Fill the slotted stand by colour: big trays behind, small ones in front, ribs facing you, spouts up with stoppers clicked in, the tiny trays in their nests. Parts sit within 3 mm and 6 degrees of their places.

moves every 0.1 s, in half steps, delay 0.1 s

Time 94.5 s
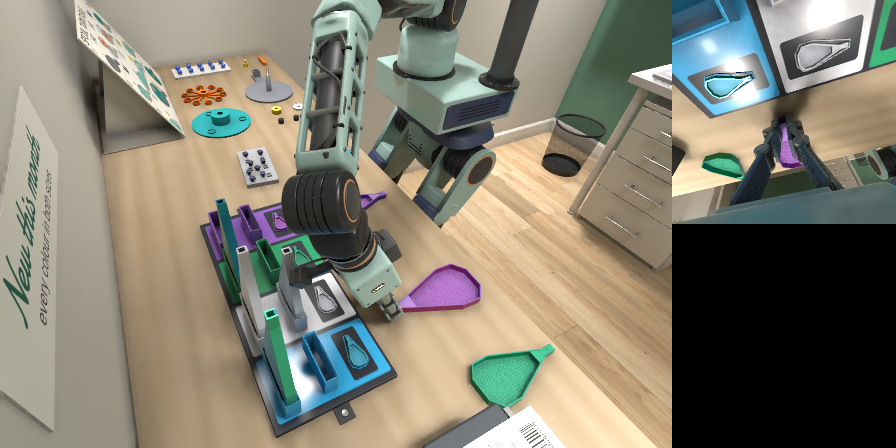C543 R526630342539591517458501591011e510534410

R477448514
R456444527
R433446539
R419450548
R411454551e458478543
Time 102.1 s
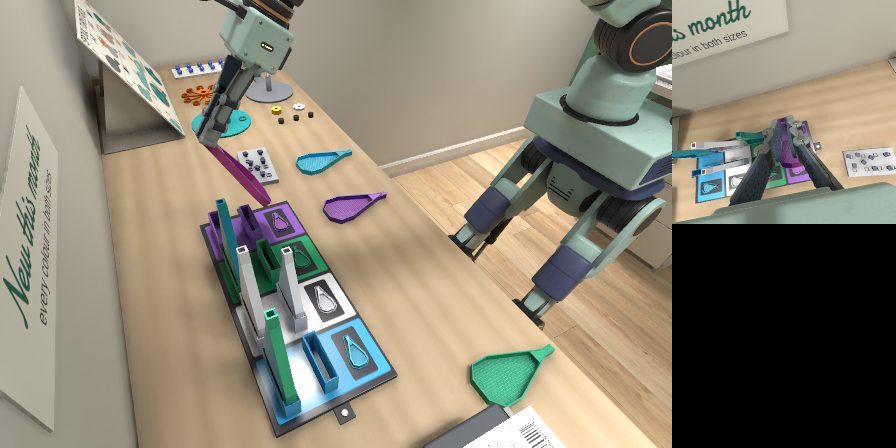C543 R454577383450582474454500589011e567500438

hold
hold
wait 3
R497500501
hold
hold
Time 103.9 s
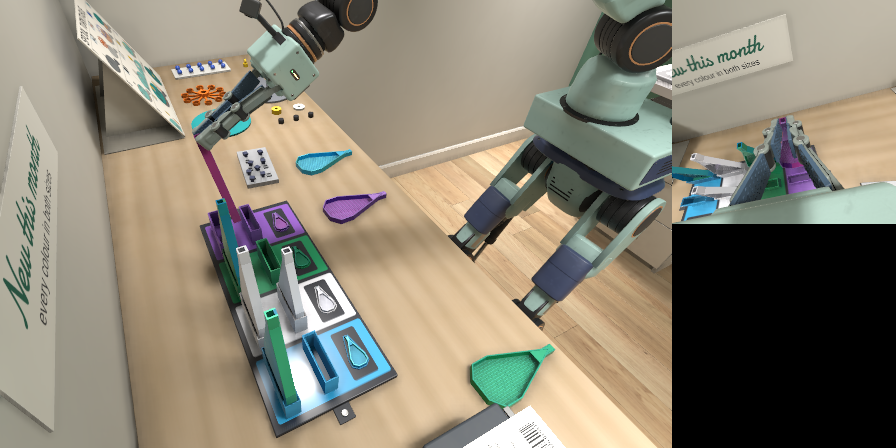C543 R454578382426555462454500589011e573492440

R500508500488500523500
R499510502492500514500
R500512500e494506489
R500514500
R500516500
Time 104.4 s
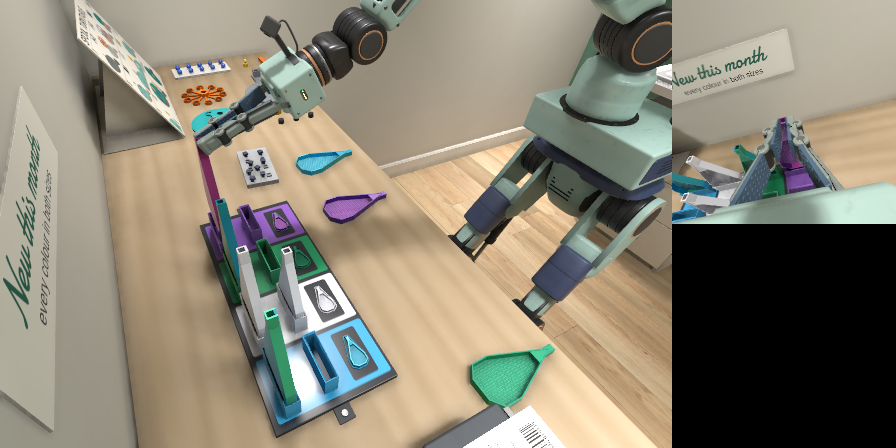C543 R454580382419542458454500589011e572493437

R500520500
R500522500
R500526500
R500526500
R502524501
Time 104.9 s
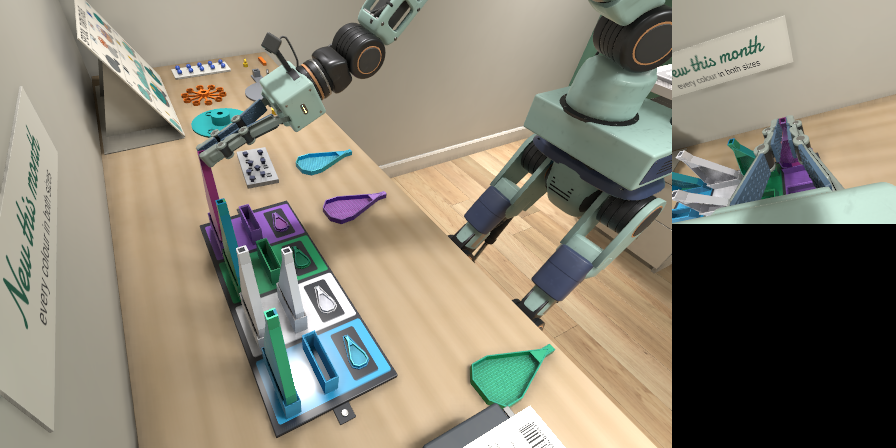C543 R454587382419542458454500589011e569497435

R502522501
R500516500
R500510500
R500504500
hold
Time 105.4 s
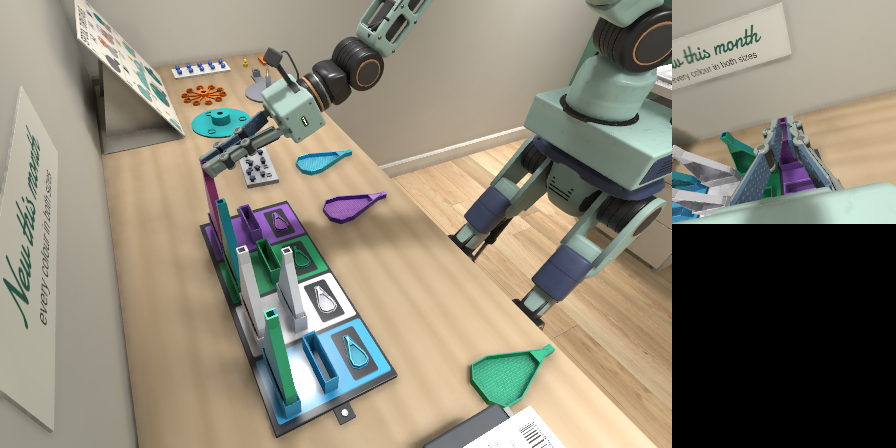C543 R454591382419542458454500589011e568499435

hold
R500500500500500500517
hold
hold
hold
hold
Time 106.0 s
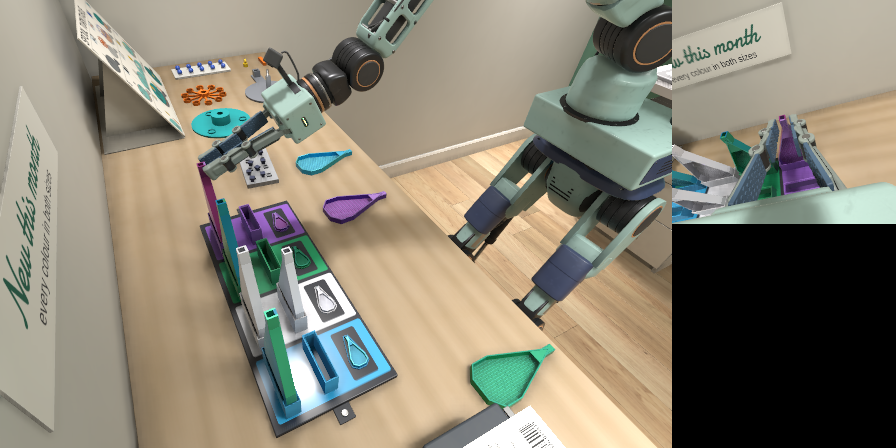C543 R454591382419542458454500589027e568499435

hold
hold
hold
R506490502
R517474507
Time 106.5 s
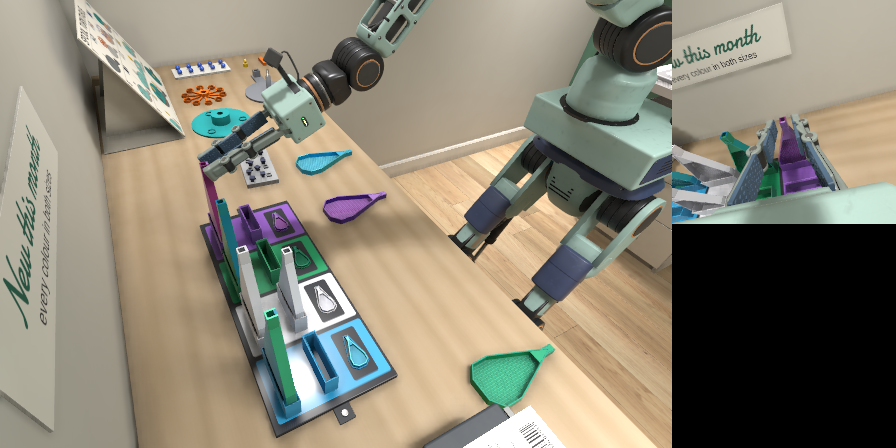C543 R454591382419542458454500589028e568499435

R532462516493504495500
R550460525483512484500
R567478532467522471500
R580506537452532459500
R583528539443540450500
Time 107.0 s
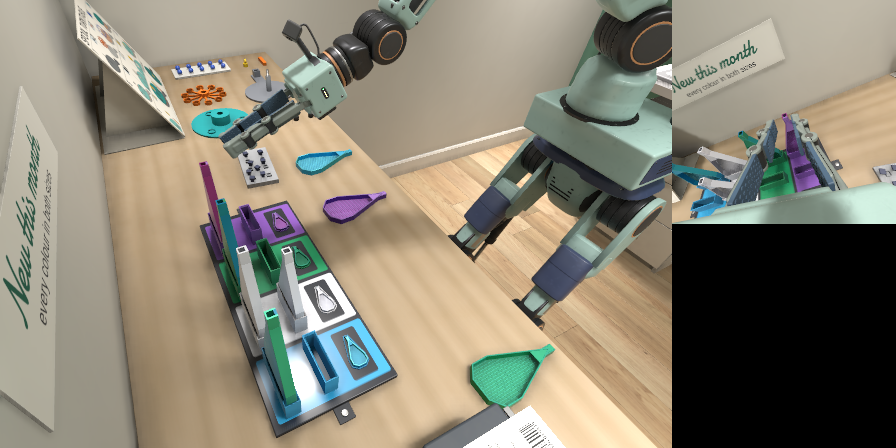C543 R465583388421546460464517591028e577488440

R580534537440546447500
R575534533440550447500
R571532532442554446500
R569532531442558446500
R567530532444562447500
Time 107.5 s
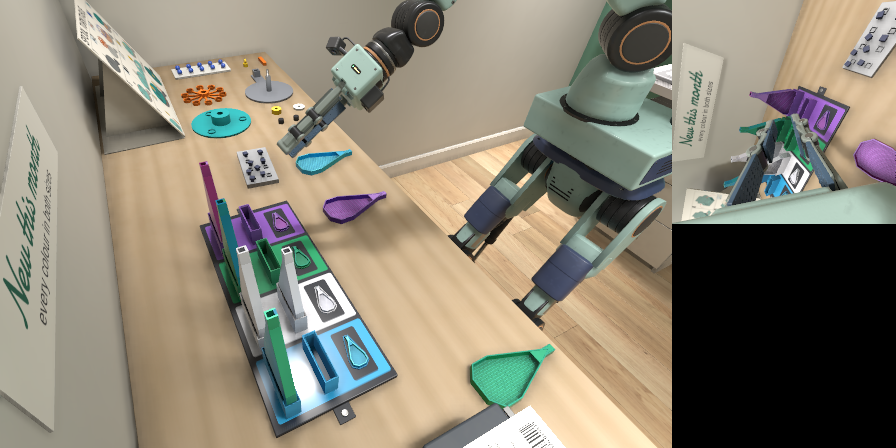C543 R486591398430561464523568570028e586482453

R567532532448564448500
R566532529451566451500
R566530529455570453500
R569530533457572452500
R569530533458572454500
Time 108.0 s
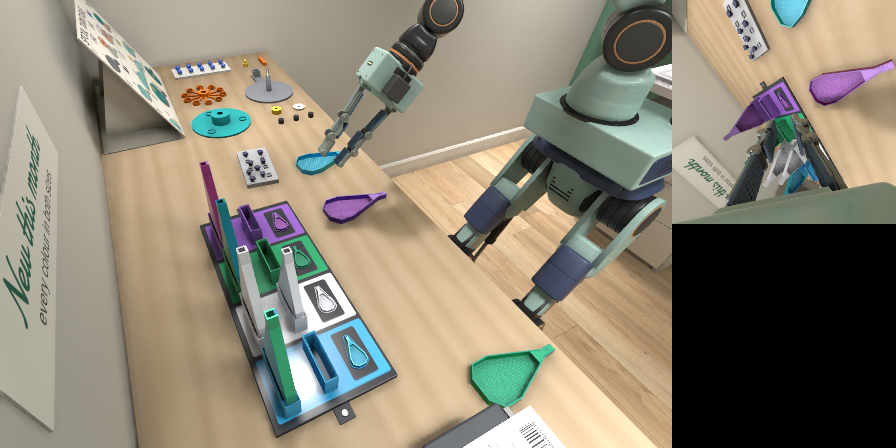C543 R504599407443576470580560500028e593479457

R572534534462576456500
R577536534468574458500
R582538536469576461500
R578540537475568466500
R561542530483550473500
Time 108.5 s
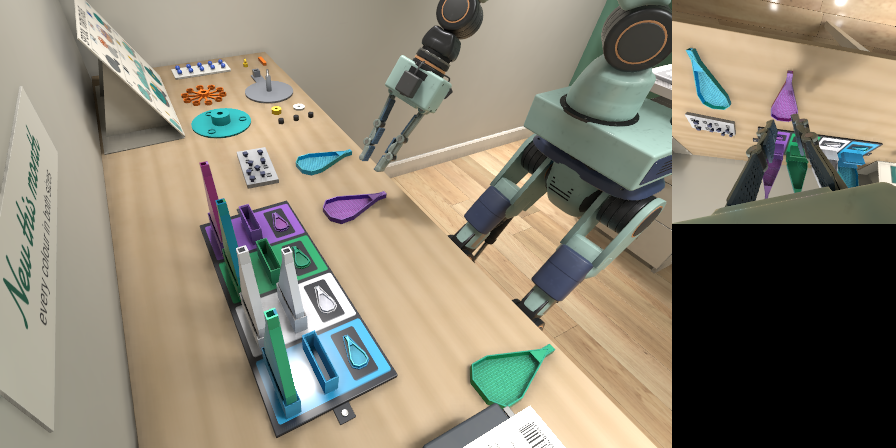C543 R525608416457587477569515429028e599474454

R539540516492530484500
R516536509497514492500
R500524500
hold
hold
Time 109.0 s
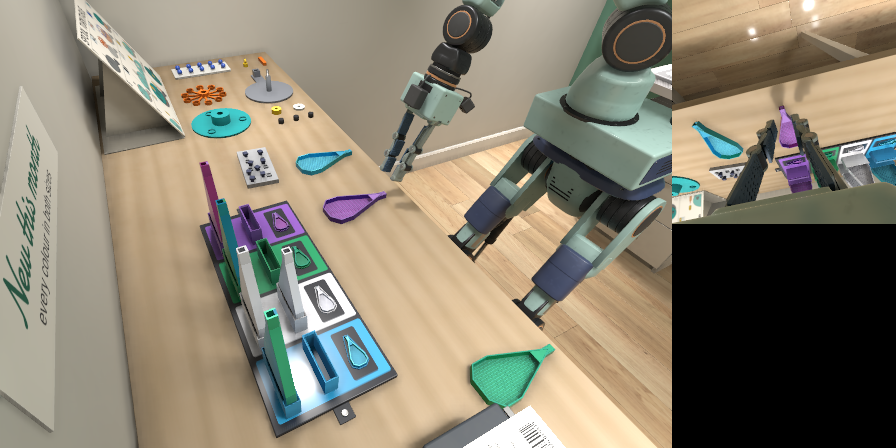C543 R533618420463591479548500413028e595477457

hold
hold
R494520500
R488540497499500502500
R489544495
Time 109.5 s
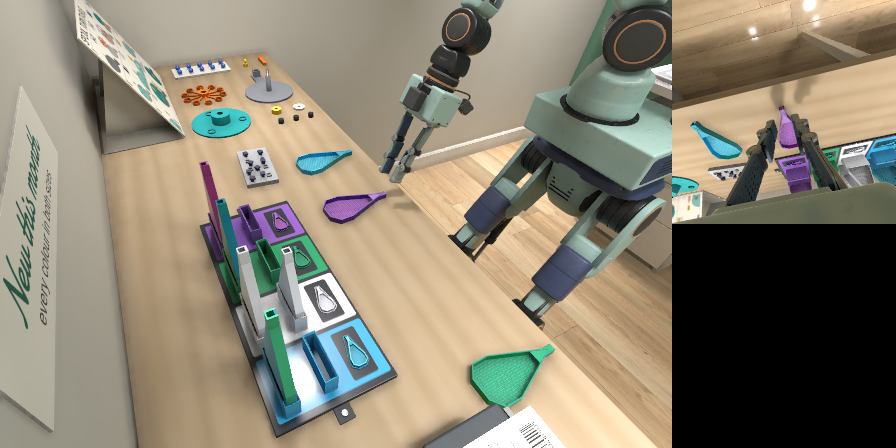C543 R533619420463591480549500413028e593479459

R493536495
R495528496
R494522498
R496514498
R498508499
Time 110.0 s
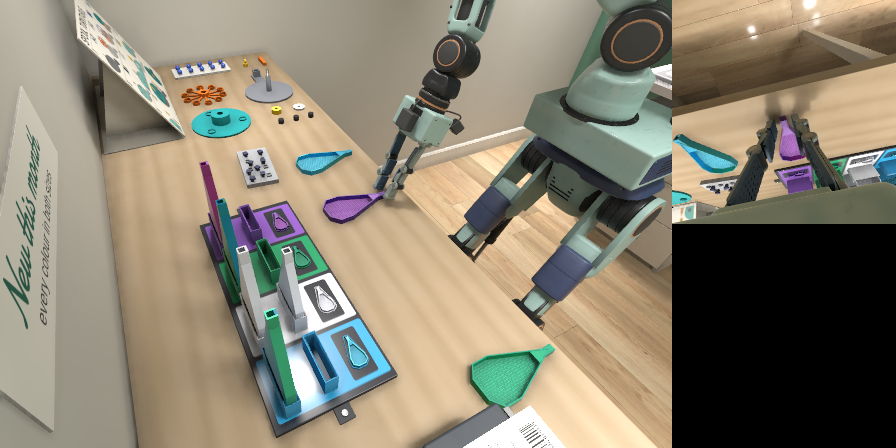C543 R531629419463591479549500413028e583489468

hold
hold
R500502500500500500472
hold
hold
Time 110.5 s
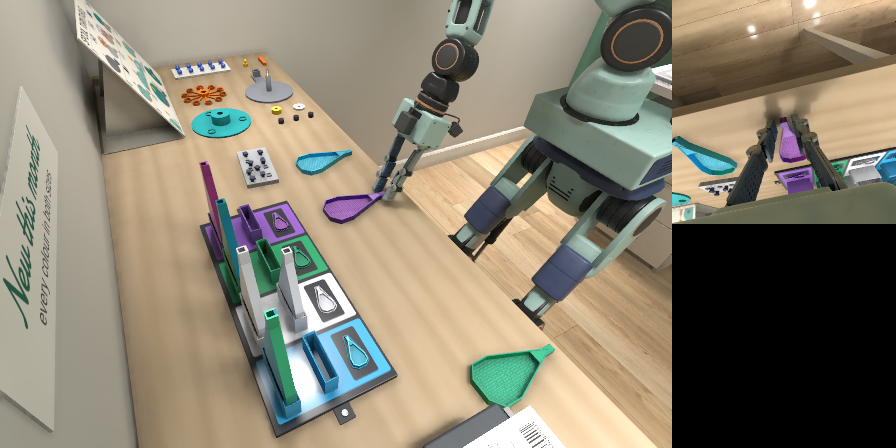C543 R530630419463590479549500413026e582490468

hold
hold
hold
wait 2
R500478500
R496458498501496503500
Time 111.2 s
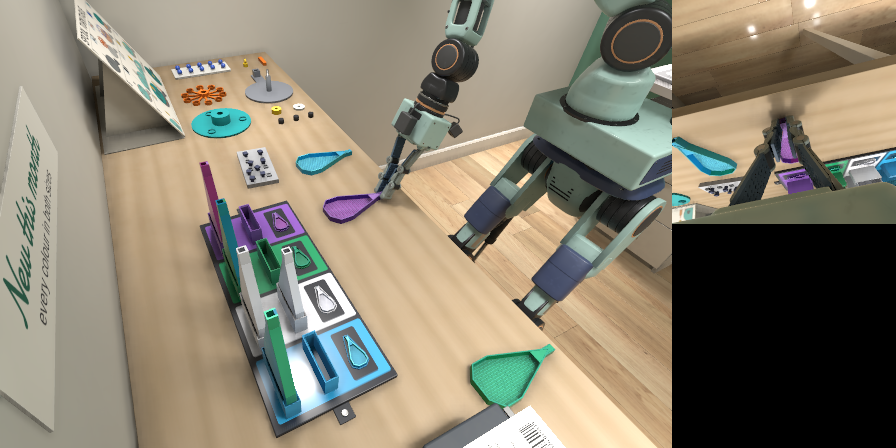C543 R530630419463590479549500413011e582490468

R480448490507478509500
R458446481514458519500
R442448474523440529500
R436452471528430536500
R437456469531426539500
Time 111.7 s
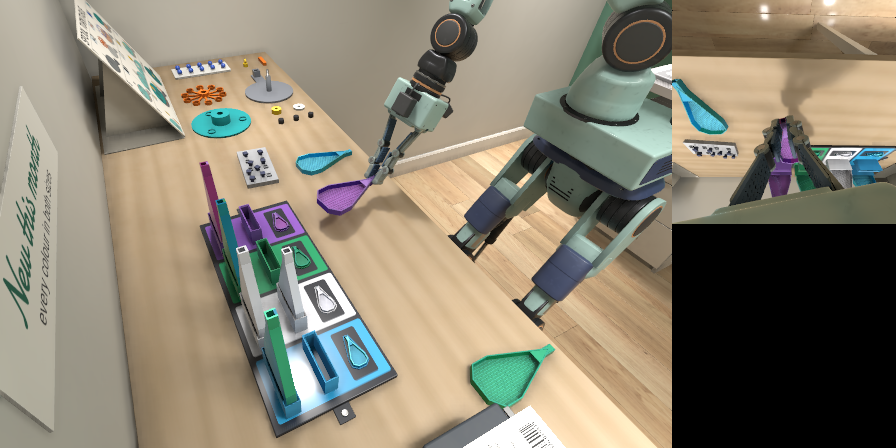C543 R522617415457587477571516431011e590481459

R436460471532426542500
R440464473536430543500
R444464474540430545500
R446464473542432546500
R447466476544434546500
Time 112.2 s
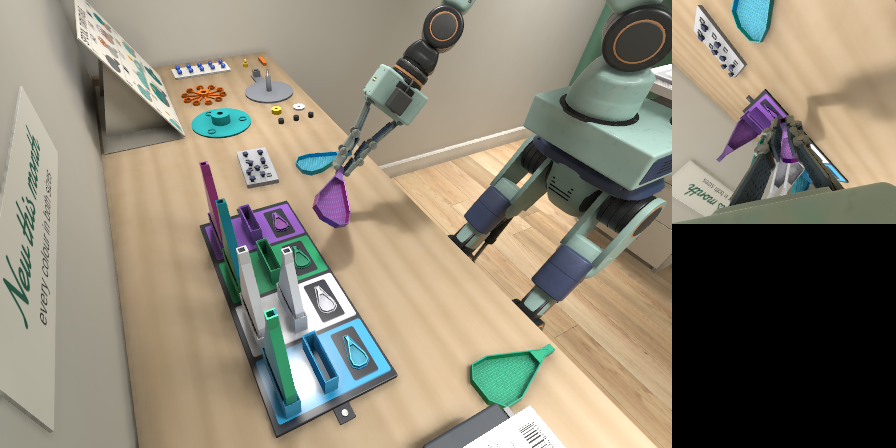C543 R506606407443577470580560502011e588482460

R445466475547436548500
R445466475549438549500
R446466473551442549500
R445464475553444550500
R442462474557448552500
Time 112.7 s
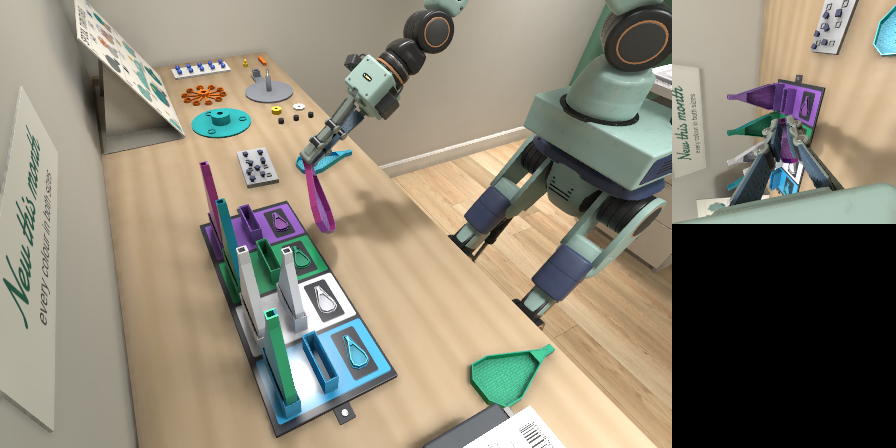C543 R491596400431563464526569568011e585484456

R438462472557452552500
R435460469557456552500
R432458470555460549500
R440466473546468541500
R449480477535478530500
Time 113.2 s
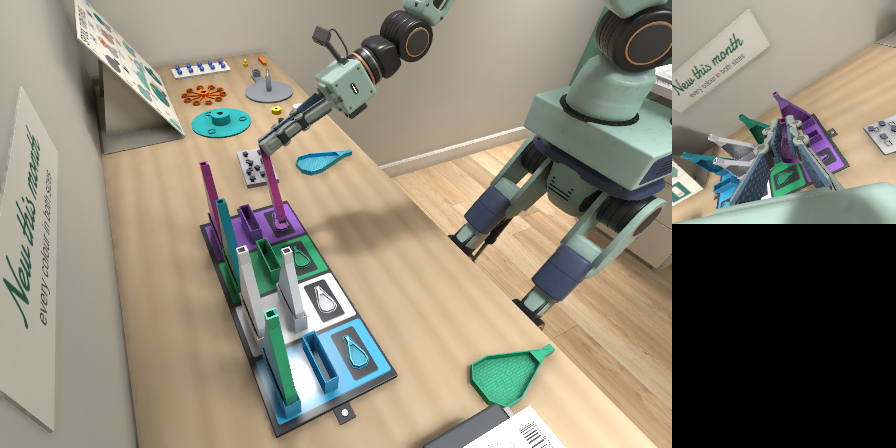C543 R474586392422547459465521591011e580486444

R472502488519490517500
R492516494
R502516501
hold
hold
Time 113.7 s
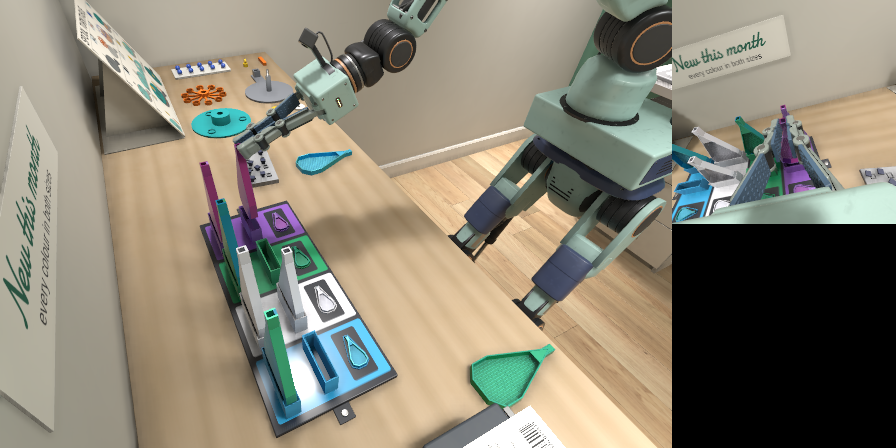C543 R467586389419542458454499589011e576489439

hold
R497504501
R497508503497500501500
R499512502
R502516501
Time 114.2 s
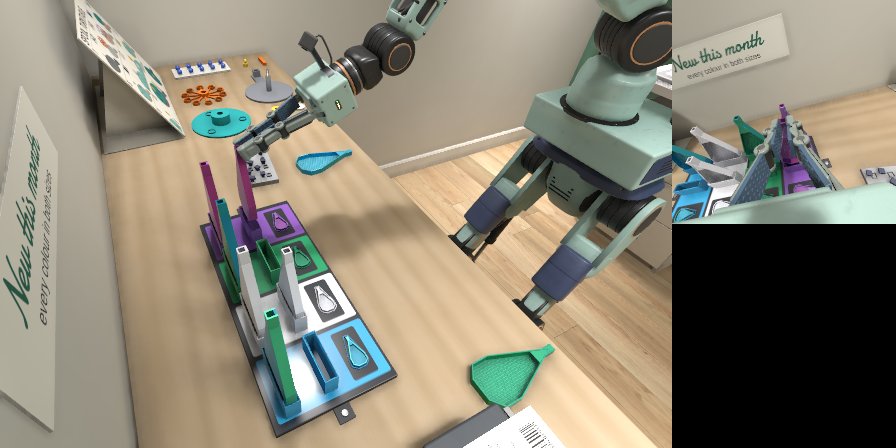C543 R467587389419542458454501589011e576490439

R500518500
R500522500
R500526500
R500526500
R500524500
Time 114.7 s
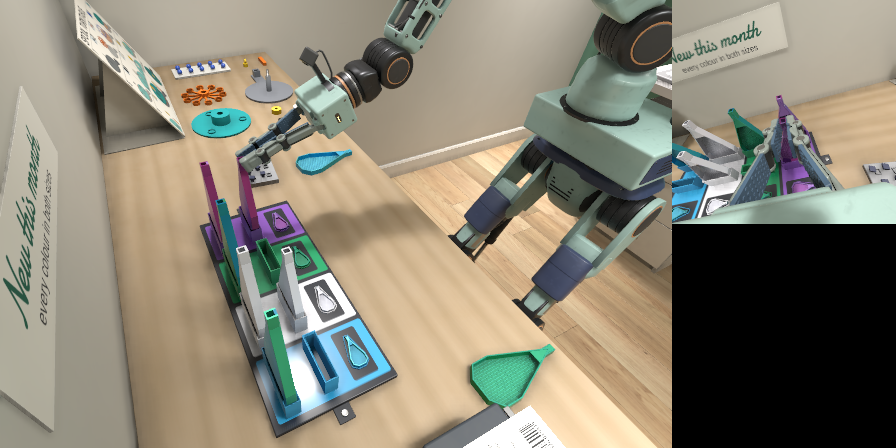C543 R467593389419541458454501589011e572493439

R500522500
R500516500
R501510498
hold
hold
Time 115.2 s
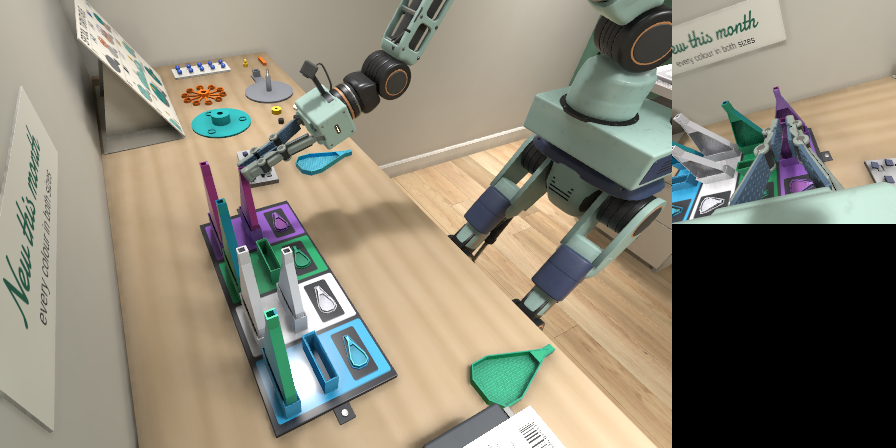C543 R467597389419541458454500589011e570496438

hold
R500500500500500500517
hold
hold
hold
hold
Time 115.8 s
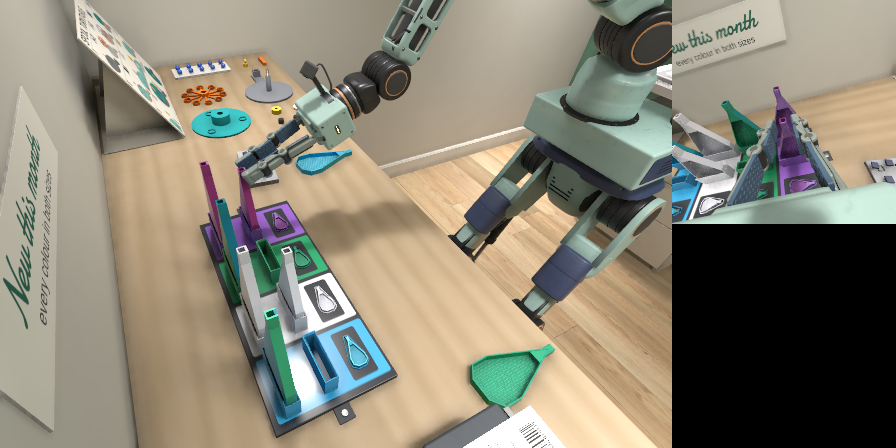C543 R467597389419541458454500589028e570496438

hold
hold
hold
R506490502
R516472509
